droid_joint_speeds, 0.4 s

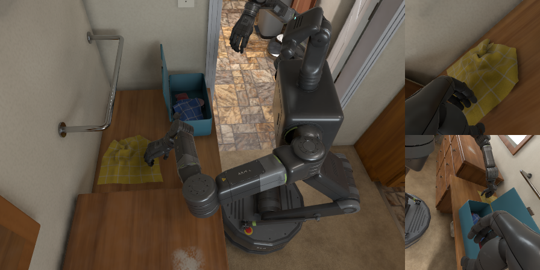R joints 121 113 -78 125 131 -96 -42, 227 -388 297, 0 1 -100, 40 91 1, 32, tips 15 23 124, 21 70 125, 4 71 125, -12 71 121, -28 73 109. L joints 90 28 -101 101 42 -76 92, 546 85 50, -1 1 -100, -99 -15 1, 37, tips 15 -21 124, 21 -73 125, 4 -72 125, -13 -73 121, -28 -75 109. Torso joints 198. Base. Camera 337 673 1021, 3 -60 -80, -100 -9 3

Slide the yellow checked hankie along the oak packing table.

[0.00, 0.00, 0.00, 0.00, 0.00, 0.00, 0.00, 0.67, 0.000, 0.000, 0.000, 0.000, 0.000, 0.000, 0.000, 0.000, 0.000, 0.000, 0.000, 0.000, 0.000, 0.000, 0.000, -0.06, -0.07, 0.02, -0.31, -0.01, 0.13, -0.14, 0.62, 0.000, 0.000, 0.000, 0.000, 0.000, 0.000, 0.000, 0.000, 0.000, 0.000, 0.000, 0.000, 0.000, 0.000, 0.000, 0.000, 0.000, 0.000, 0.000]
